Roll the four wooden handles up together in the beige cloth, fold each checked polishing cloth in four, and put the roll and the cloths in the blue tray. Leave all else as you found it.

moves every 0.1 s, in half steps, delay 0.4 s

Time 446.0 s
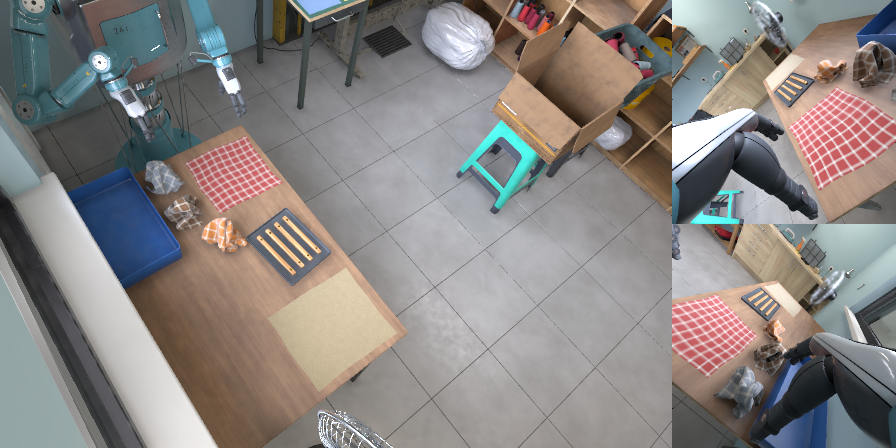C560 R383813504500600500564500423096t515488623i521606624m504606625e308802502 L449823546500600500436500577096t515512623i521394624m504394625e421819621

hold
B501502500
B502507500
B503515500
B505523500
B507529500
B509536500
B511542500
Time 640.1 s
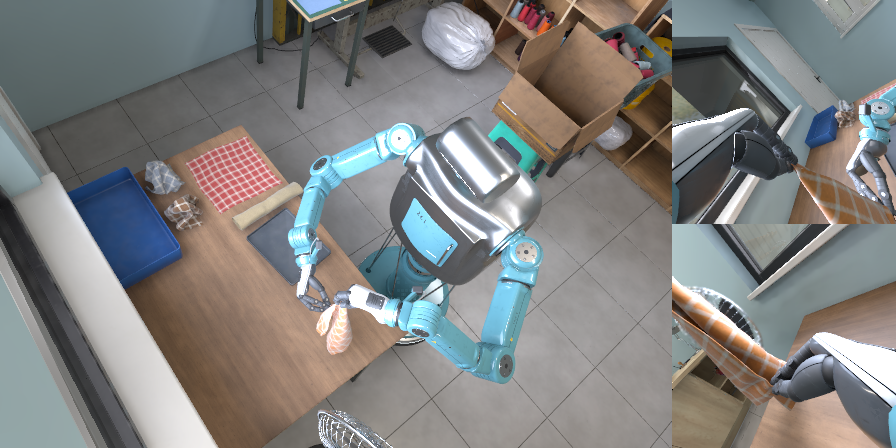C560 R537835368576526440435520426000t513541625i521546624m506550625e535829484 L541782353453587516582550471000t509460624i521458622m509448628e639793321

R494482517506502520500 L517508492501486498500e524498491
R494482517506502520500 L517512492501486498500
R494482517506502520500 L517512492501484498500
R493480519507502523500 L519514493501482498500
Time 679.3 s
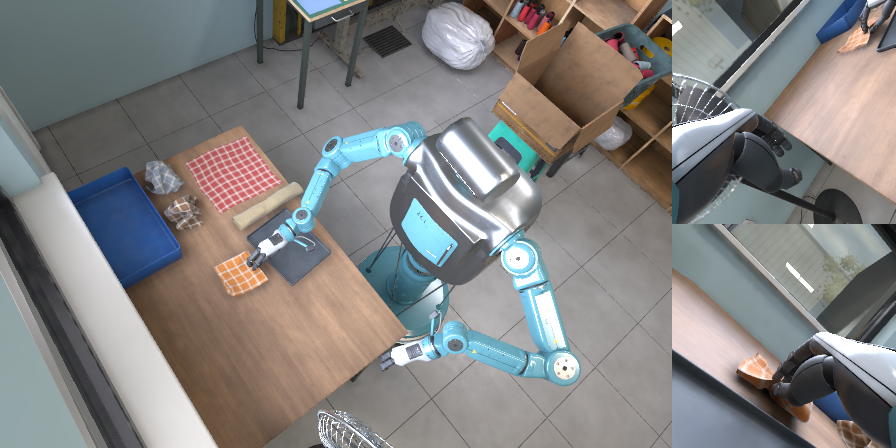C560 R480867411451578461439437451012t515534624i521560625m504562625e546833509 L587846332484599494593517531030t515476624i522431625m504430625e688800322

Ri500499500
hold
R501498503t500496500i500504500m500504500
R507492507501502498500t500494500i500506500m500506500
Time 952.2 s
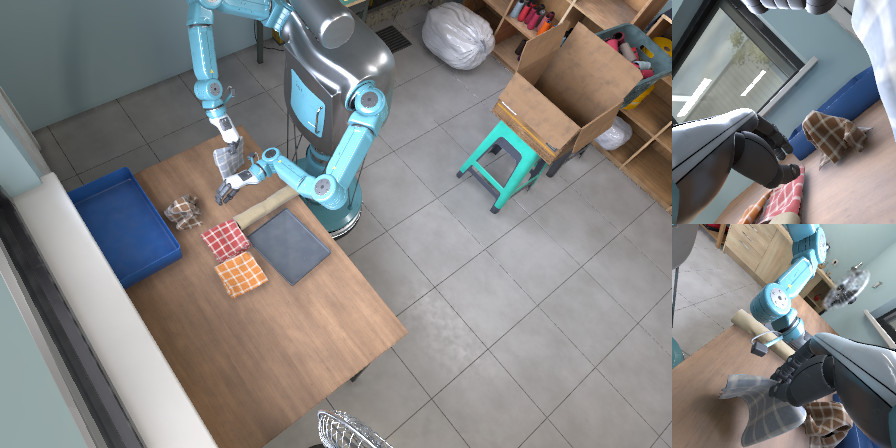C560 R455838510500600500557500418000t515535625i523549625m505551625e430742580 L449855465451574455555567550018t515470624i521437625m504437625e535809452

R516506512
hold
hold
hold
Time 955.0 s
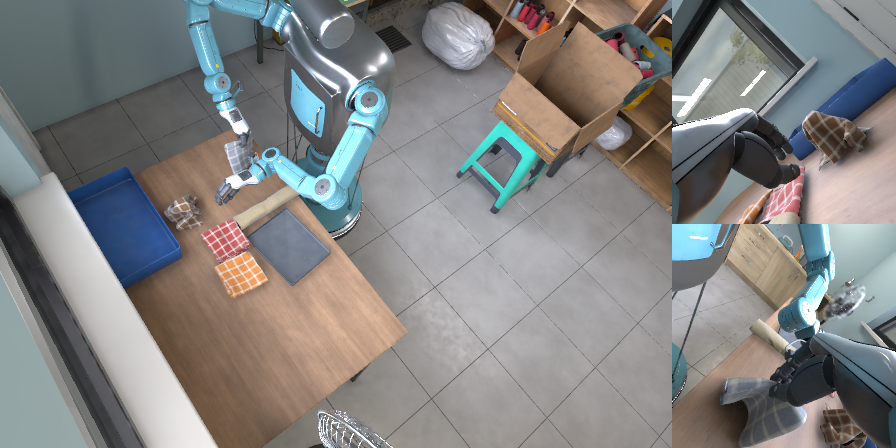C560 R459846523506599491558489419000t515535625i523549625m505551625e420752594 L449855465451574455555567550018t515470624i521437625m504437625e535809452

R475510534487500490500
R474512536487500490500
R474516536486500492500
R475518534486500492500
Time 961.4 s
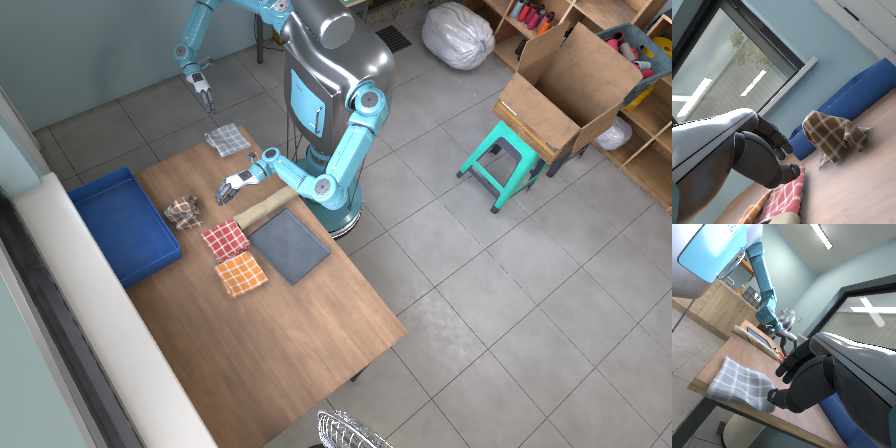C560 R426852562530582451532443424020t515529624i521565625m504564625e429786653 L449855465451574455555567550018t515470624i521437625m504437625e535809452

L496502500517500506500t500499500i500501500m500501500
L496502500517500506500t500493498i500505498m500502499e507496497
L495504501519500507500t501488496i500508497m500504498
L493504500521500508500t500502501i500499501m500500501
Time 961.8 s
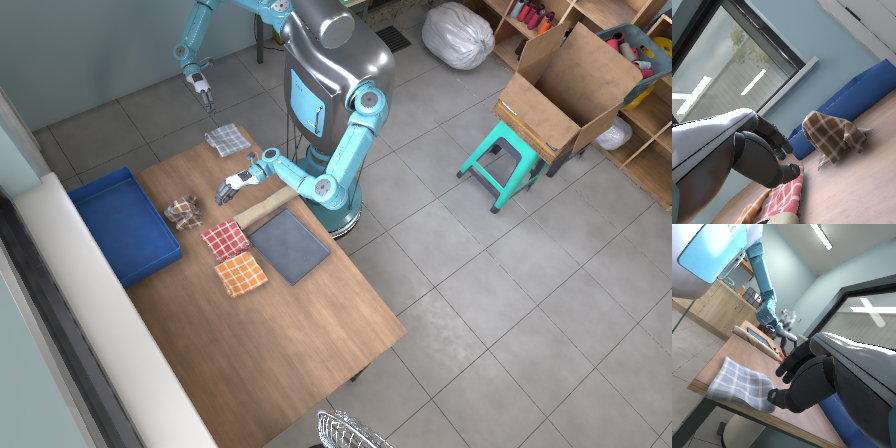C560 R426852562530582451532443424020t515529624i521565625m504564625e429786652 L448855465449575458554566553015t515468624i521438625m504437625e536809451

R500500500 L493506500521500508500t500502501i500498501m500499501
L493508500523500509500t499508503i500495502
L492508502525500508500
L490508501527500509500e510500495
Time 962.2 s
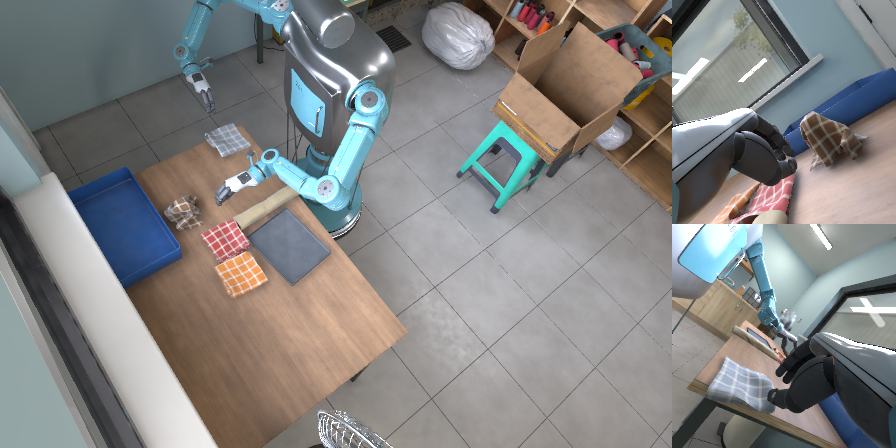C560 R426852562530582451532443425020t515529624i521565625m504564625e429786652 L447856466445578469550560562003t516460622i521444623m504440624e538809451

L490508501529500510500e509500496
L490510501529500510500e511504497
L487512502530500511500e513506498
L487514502530500511500
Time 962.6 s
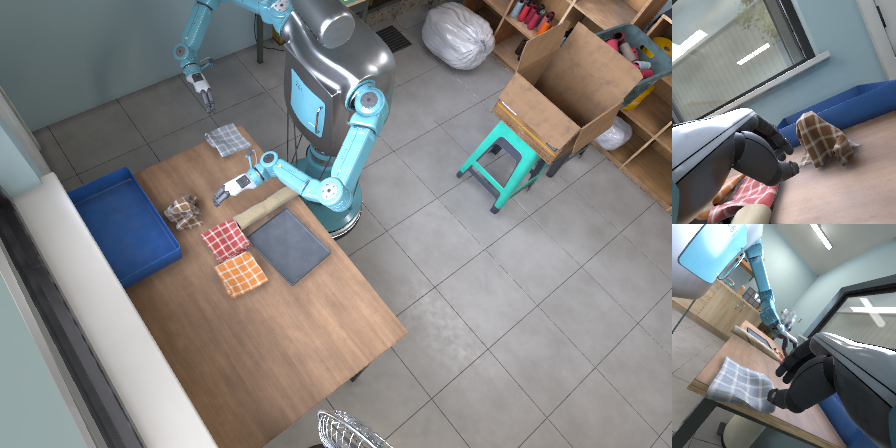C560 R426852562530582451532443425020t515529624i521565625m504564625e429786652 L445857466440579484547550573013t515467624i521439625m504439625e540810450

L487514502528498515500
L488514504526494518500
L485514505525492520500
L484516507524490519500
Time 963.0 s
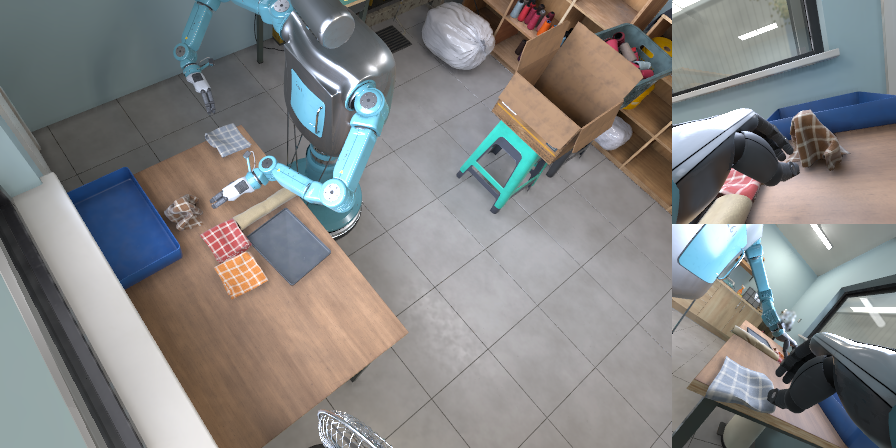C560 R426852562530582451532443425020t515529624i521565625m504564625e429786652 L442860467434575501543537583014t515467624i521439625m504439625e542811450

L485516505522490518500
L487516506522492518500
L487516506520492517500e505534526
L486514503519492514500e507540530
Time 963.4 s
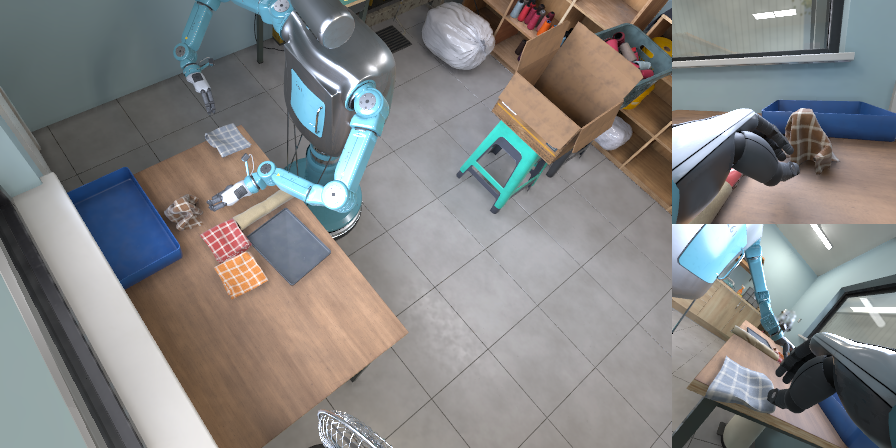C560 R426852562530582451532443425020t515529624i521565625m504564625e429786652 L438863469424564510534525591014t515467624i521439625m504439625e543817453

L488514504518492513500e508542533
L488514504515492514500e508540533
L488512504515494514500e507536535
L488512504514494511500e506534536
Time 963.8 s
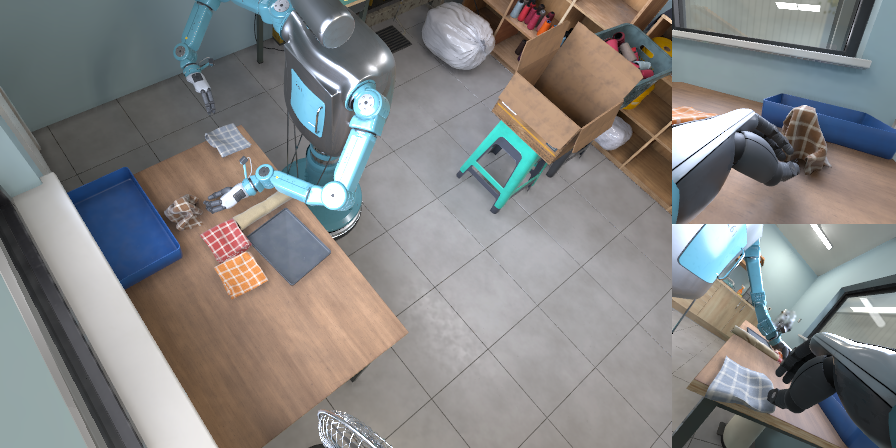C560 R426852562530582451532443425020t515529624i521565625m504564625e429786652 L435865470416553515526514596014t515467624i521439625m504439625e544825459

L490512505514494511500e503528534
L491512504513494510500e501522529
Le501514517
L499502502
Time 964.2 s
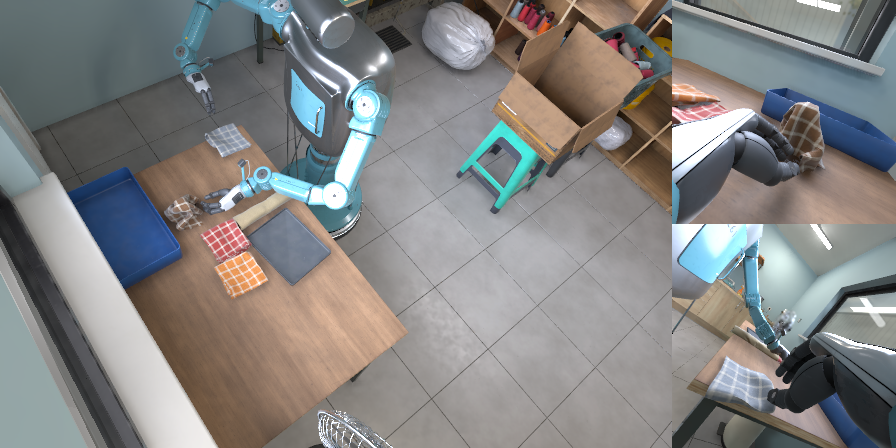C560 R426852562530582451532443425020t515529624i521565625m504564625e429786653 L432868471411543516520505598014t515467624i521439625m504439625e546833466

hold
hold
L497500501
L495502501501500503500e498506511
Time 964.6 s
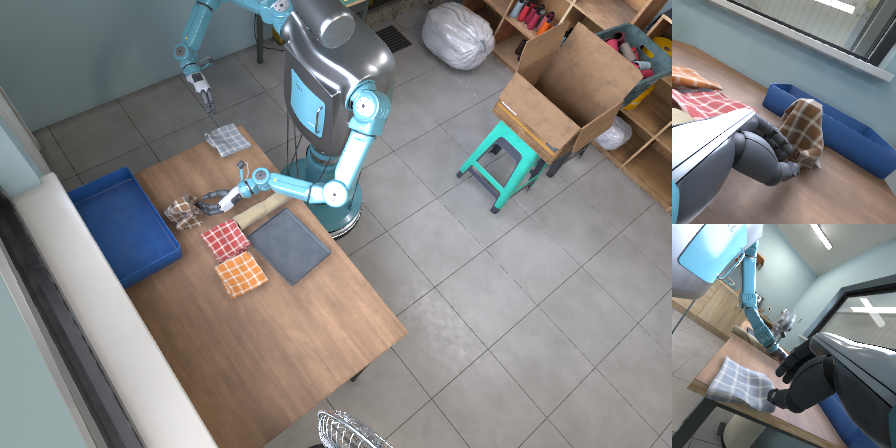C560 R426852562530582451532443425020t515529624i521565625m504564625e429786652 L431869472409538516517500598014t515467624i521439625m504439625e546836470

L491502504e498510515
L492502505e498510515
L491502506e498510515
L491500506e497510517
L490500508e494510517
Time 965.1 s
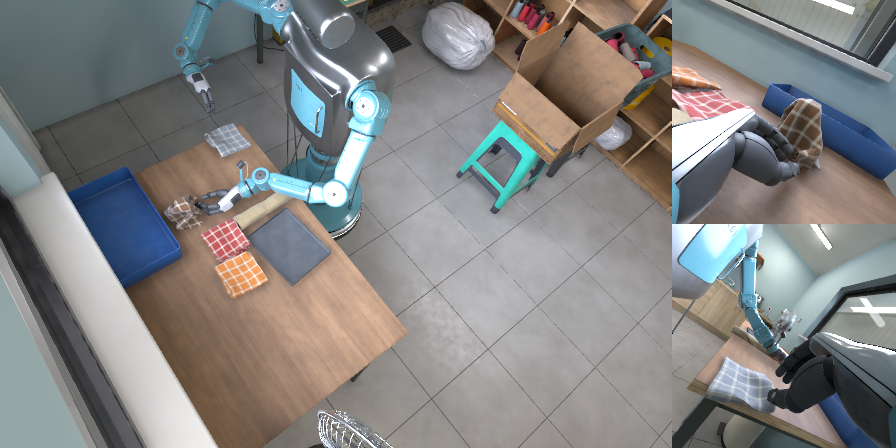C560 R426852562530582451532443425020t515529624i521565625m504564625e429786652 L430869472408537516517500598014t515467624i521439625m504439625e545837472

L488500509e494508517
L489502507e494508517
L489500507e494506517
L491500506e495506516
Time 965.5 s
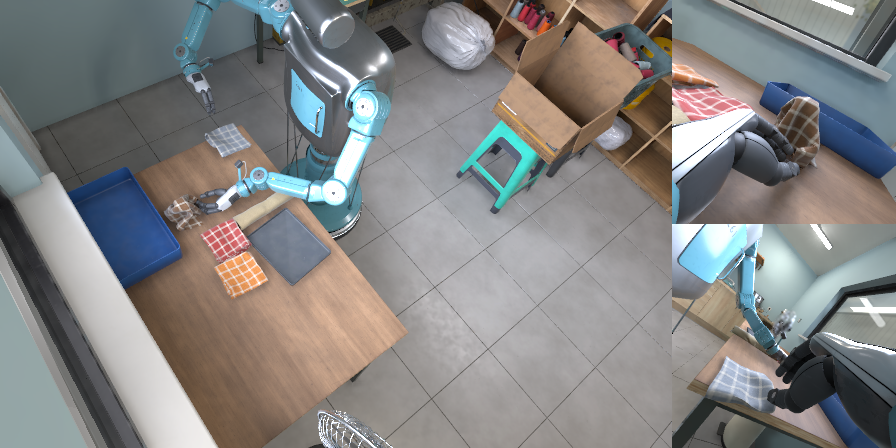C560 R426852562530582451532443425020t515529624i521565625m504564625e429786652 L428870473409537516518500598014t515467624i521439625m504439625e544839475

L492500505e495506516
L492502505e496508514
L492500502e496506514
Le499504509
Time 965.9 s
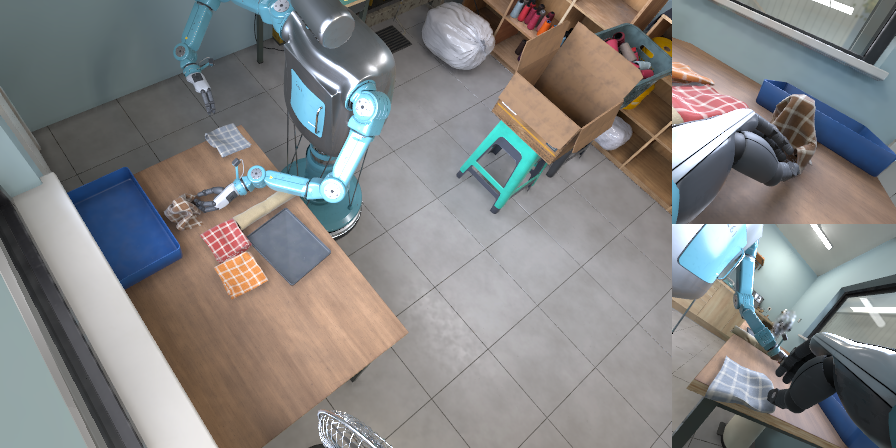C560 R426852562530582451532443425020t515529624i521565625m504564625e429786652 L426870475408537516518500598014t515467624i521439625m504439625e543841479

hold
hold
L500500500
hold
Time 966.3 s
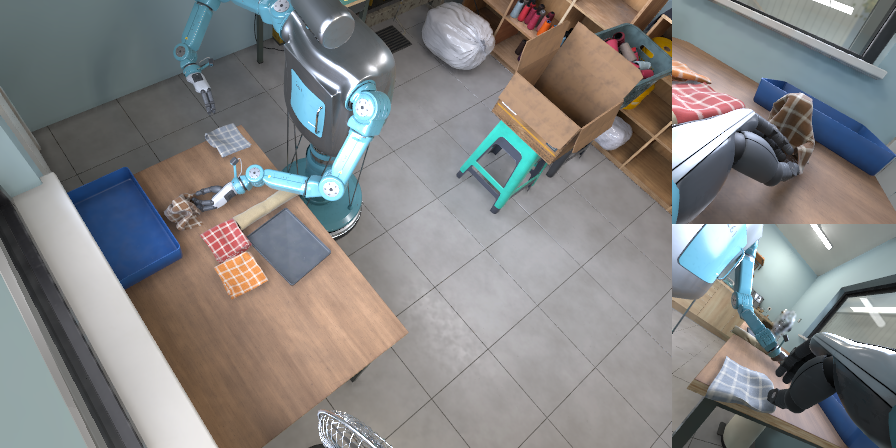C560 R426852562530582451532443425020t515529624i521565625m504564625e429786652 L424870476409537516518500598014t515467624i521439625m504439625e542842482

L501500503t500505500i500496500m500496500
L502500504i500495500m500495500
L504500505e507506511
L504500505t500502500e509510517
L504500509500502500500e508508514
L504500509
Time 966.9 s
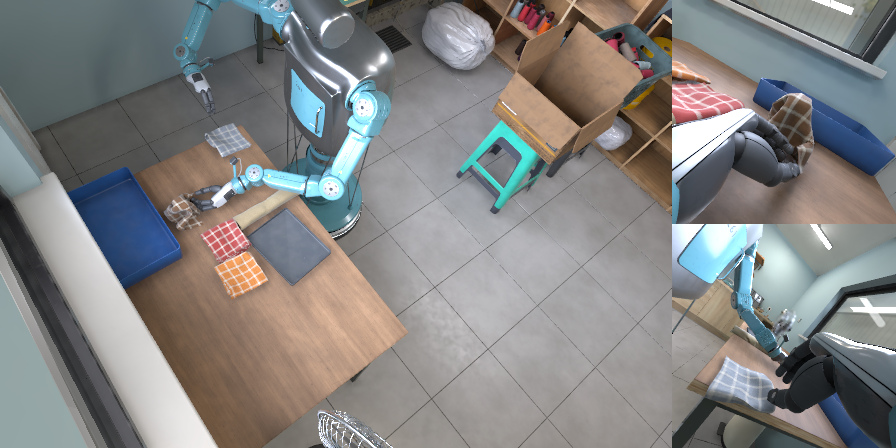C560 R426852562530582451532443425020t515529624i521565625m504564625e429786652 L424870476408537516517500598020t515471624i521436625m504435625e542842482

L505498508
L505500508
L505500508
L503500507
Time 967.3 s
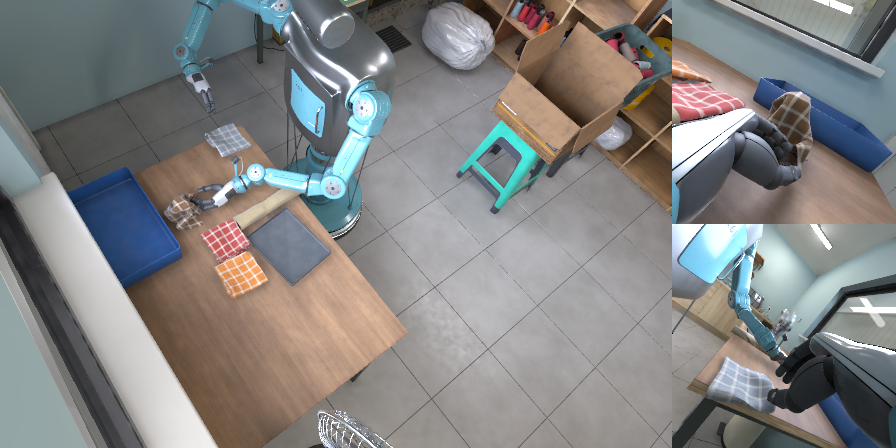C560 R426852562530582451532443425020t515529624i521565625m504564625e429786652 L425870478409537517518500598024t515472624i521434625m504434625e544844484

L502500504
hold
L502500501
hold
